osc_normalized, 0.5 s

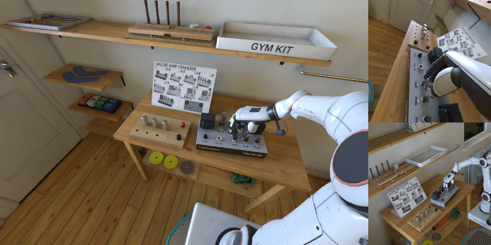R 521 67 115, 0 5 -100, 31 95 4, 8, tips 21 51 176, 34 81 178, 8 80 178, -15 61 79, -31 60 72. Base. Head 19 47. Camera 16 182 680, 64 22 -73, 32 -95 0

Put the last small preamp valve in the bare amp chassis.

[-0.003, -0.004, -0.064, 0.000, 0.000, 0.000, 1.00, 0.000, 0.000, 0.000, 0.000, 0.000, 0.000, 0.000, 0.000, 0.000, 0.000, 0.000, 0.000, 0.000, 0.000, 0.000, 0.000, 0.000, 0.000, 0.000, 0.000]
